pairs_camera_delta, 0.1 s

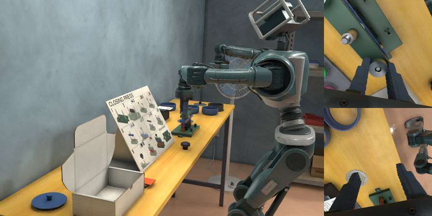R 332 -145 2131, -9 99 10, 88 13 -47, 60. L 110 22 1812, -4 98 22, 37 22 -90, 27. Base. Camera 544, 3 -97 -22

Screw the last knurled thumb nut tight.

R: position x=+0 y=+0 z=+0 | L: position x=+1 y=+0 z=+0 rotation rx=-1.2 ry=+27.4 rz=+5.7 grip=-27
